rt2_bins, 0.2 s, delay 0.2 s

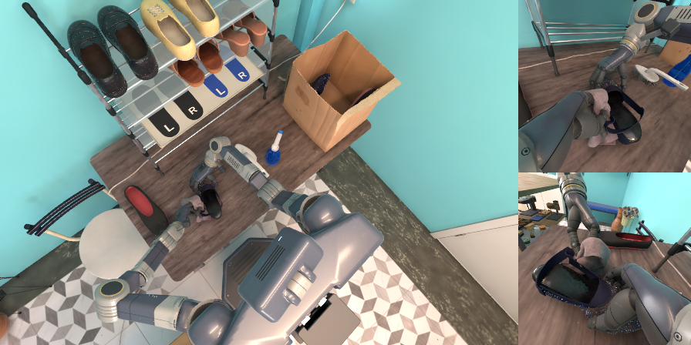R 505 -69 34, -39 16 -90, 37 93 0, 74, tips 17 2 125, 21 89 126, 4 91 125, -12 90 121, -28 88 110. L 427 24 66, -36 -59 -72, -91 39 13, 0, tips 22 -68 112, 19 -84 126, 5 -35 119, -12 -61 122, -27 -64 110. Base. Camera 121 68 1467, 18 -24 -95, -69 -72 5

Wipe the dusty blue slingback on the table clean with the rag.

0 128 128 128 128 128 128 100 128 128 128 128 128 128 128 128 128 128 128 128 128 128 128 128 127 128 128 128 128 255 128 128 128 128 128 128 128 128 128 128 128 128 128 128 128 128 128 128
